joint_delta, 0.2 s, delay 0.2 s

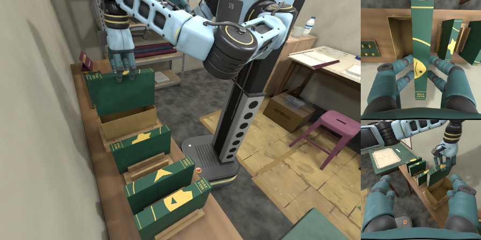R joints 42 17 -30 139 62 -84 98, 363 54 422, 27 86 -43, 95 -30 1, 112, tips 19 -66 131, 19 66 131, -19 66 131, -19 -66 131. L joints 83 39 -65 85 78 -108 -32, 546 222 303, 6 3 -100, -29 96 1, 21, tips 19 19 130, 19 -18 131, -19 -19 131, -19 19 131. Torso joints 779. Base. Camera 498 721 556, -21 -71 -68, -97 23 6

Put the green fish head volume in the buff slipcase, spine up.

R499501501501501500500500 L501482499498494502514485t500479491i500534481m500533483r500466482 B500500500
